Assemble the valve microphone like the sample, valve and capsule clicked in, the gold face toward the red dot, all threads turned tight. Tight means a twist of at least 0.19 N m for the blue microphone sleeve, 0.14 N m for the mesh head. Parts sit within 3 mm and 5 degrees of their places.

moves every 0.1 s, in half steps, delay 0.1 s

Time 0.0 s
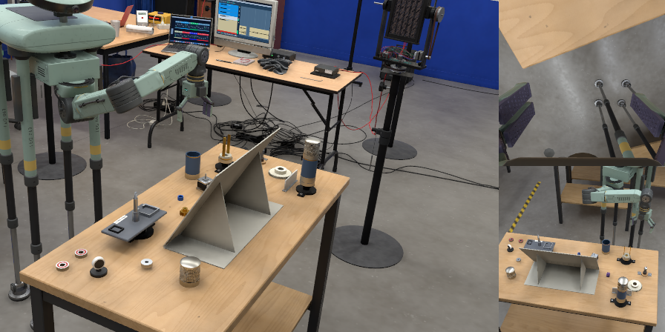C524 R461691768500600500428500430120e410650696

hold
E502510
E506534
E510561
E512575
E511567
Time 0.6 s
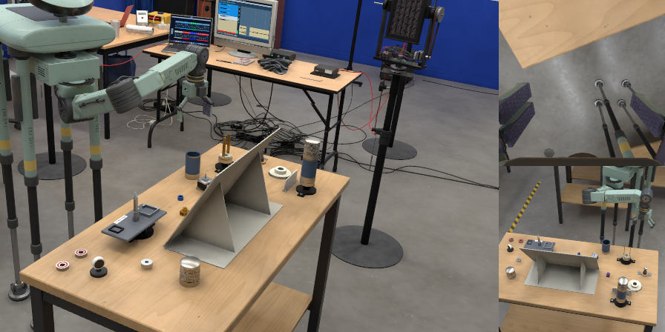C524 R461691768500600500428500430120e410650696

hold
hold
hold
hold
hold
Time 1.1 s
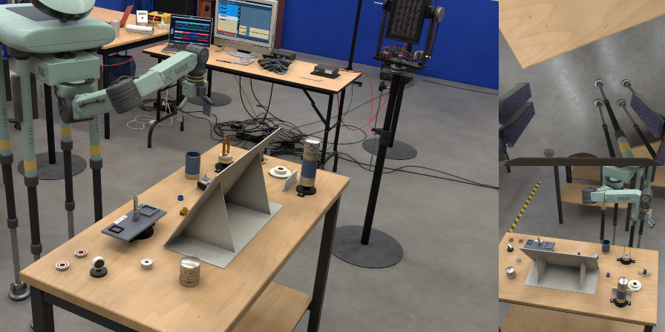C524 R461691768500600500428500430120e410650696

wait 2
R517500509500514500460
R536500521500532500460
R555500537500550500460
R569498546500562500460
R576498547499566499460e554502565
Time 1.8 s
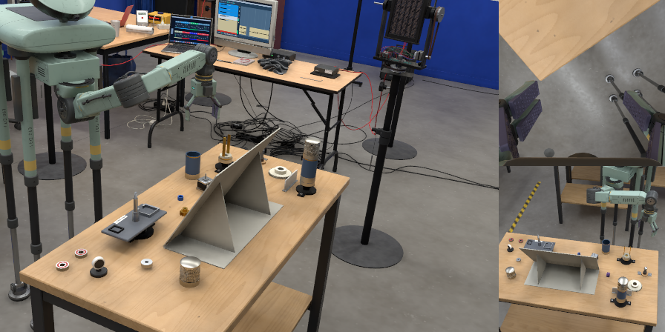C524 R470691774499600500411499454101e415647702

R578498550500570497460e556514568
R577502549501568499464
R576500547500568497500
R567500544500562497500
R559500538500552497500
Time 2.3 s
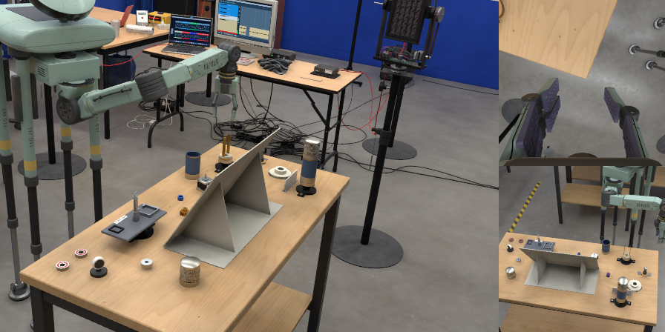C524 R491691787499600500401499517056e428648722

R544502528500538497500
R529502520500526497500
R514502509500512497500
hold
R501500499500500500500
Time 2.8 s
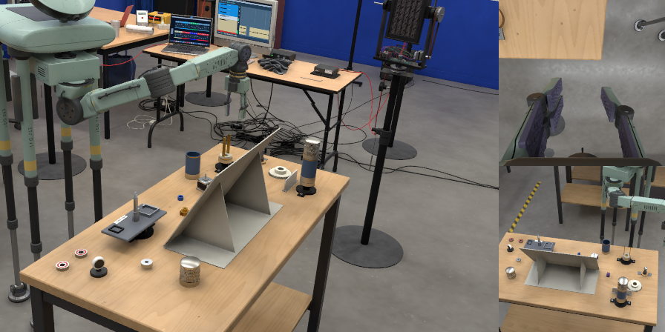C524 R499691793500600500409500542052e433648734

hold
hold
hold
B506497502
B515493505
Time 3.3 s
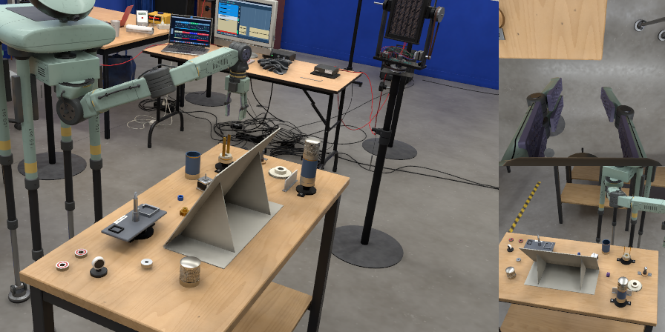C524 R500691793500600500409500542052e433648734

B526488509
B536483512
R500500500 B545479515
B551477516
B555475518
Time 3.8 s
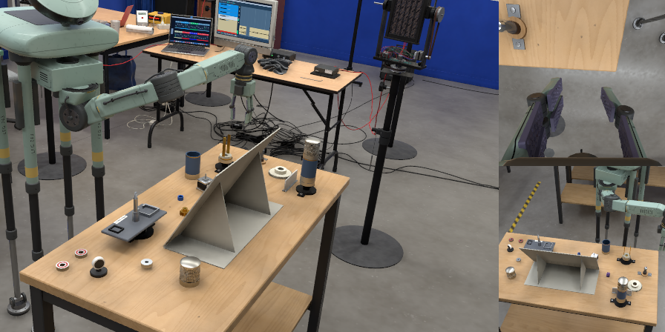C524 R506691782500600500407500538052e441648722

B557474519
B558474519
B556475518
B552476518
B547478516
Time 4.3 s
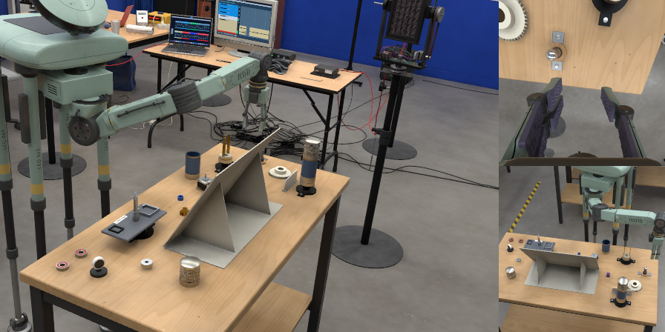C524 R520691763500600500405500531052e459648699

B539482513
B531486510
B521491507
B511495504
hold
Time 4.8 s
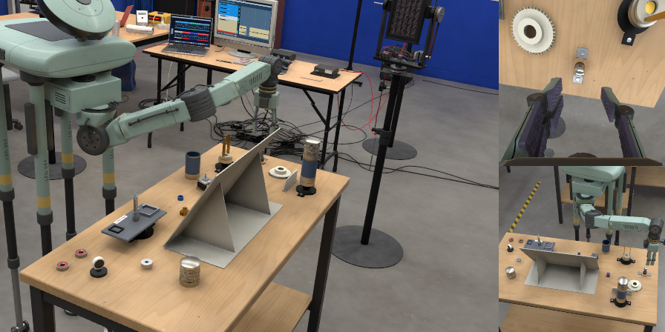C524 R528691753500600500404500527052e471648685

hold
hold
hold
R502502499500502500500
R502514499500512500500
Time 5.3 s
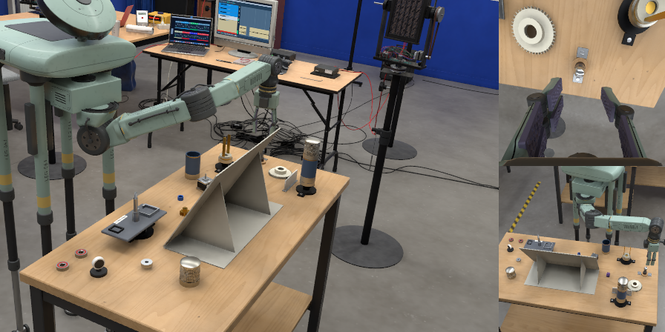C524 R527691753500600500404500527052e471648685

R502528496500522500500
R503532493500524500500
R504522495500518500500
R502512499
hold
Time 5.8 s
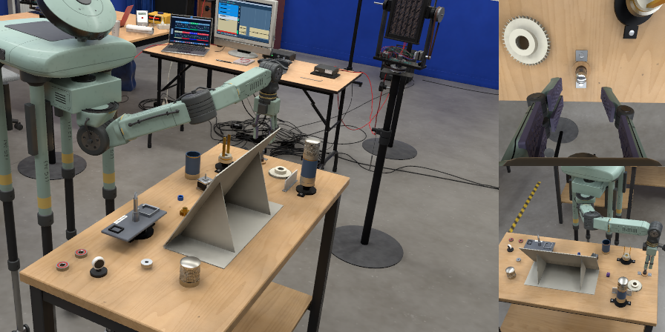C524 R528697752500600500410500543052e472650683

hold
hold
R496520491500500500488
R495542482
R498554487
R498556497
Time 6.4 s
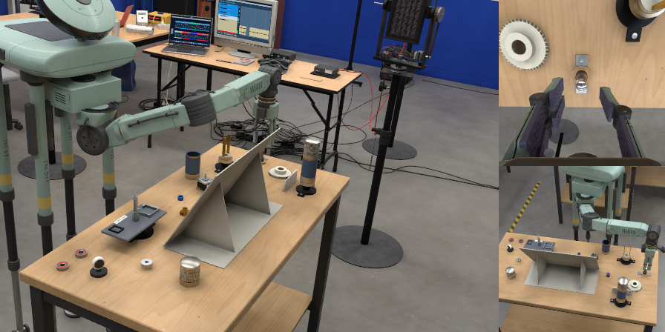C524 R528702750500600500410500543045e472652680

R500544500
R500528500
R500512500
R498504501
hold
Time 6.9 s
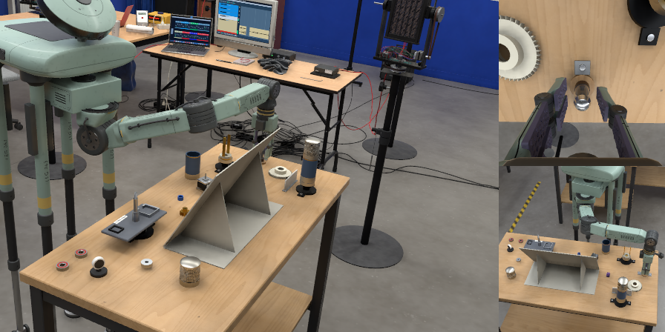C524 R527712750500600500410500543040e473656678

R500500500
R500500500500500500460
hold
hold
hold
hold
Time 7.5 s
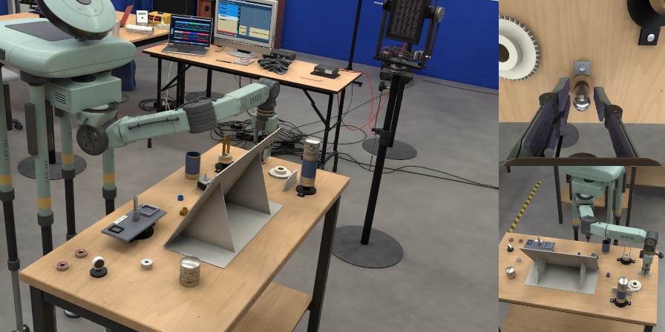C524 R527712750500600500410500543028e473656678

hold
hold
hold
R500496500
R499480498
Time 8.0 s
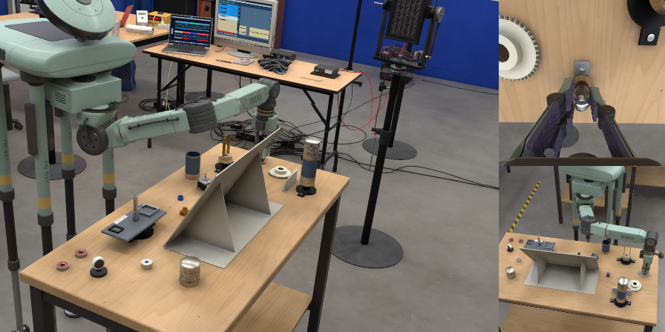C524 R527712750500600500410500543019e473656678

R496458498
R485434491
R470418484
R457414478e480468473
R452418474e481478467
